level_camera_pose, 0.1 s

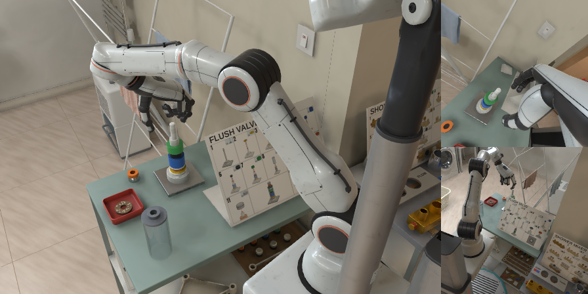R -187 738 1061, 1 100 4, 85 -3 52, 81, tips 21 15 177, 34 118 178, 9 118 178, -14 58 93, -31 56 85. Base. Camera 1035, -2 62 78, 100 3 0
R453685515501600504585497552081t500500500i500500500m500500500r500500500l500500500 B500500500

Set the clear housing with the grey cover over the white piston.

R452687502501600503584498555082t500499500i500501500r500500499
